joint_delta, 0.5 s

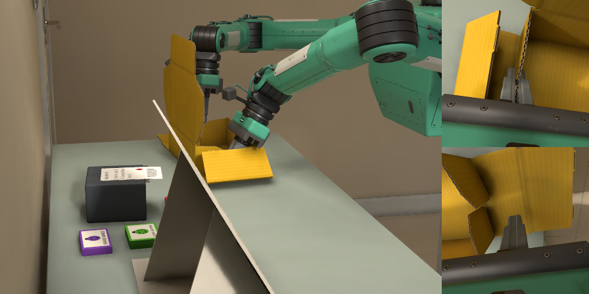R joints 86 45 -83 105 87 -85 58, 597 -180 55, 11 14 -99, 4 -99 -13, 0. L joints 108 31 -120 114 61 -64 96, 615 122 22, 53 3 -85, 5 -100 0, 3. Torso joints 494. Base. Camera 1025 1624 495, -25 -93 -26, -97 26 0

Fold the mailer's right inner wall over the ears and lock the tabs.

R434710575540471721375501 L494498494503474498517497 T499 B500500500
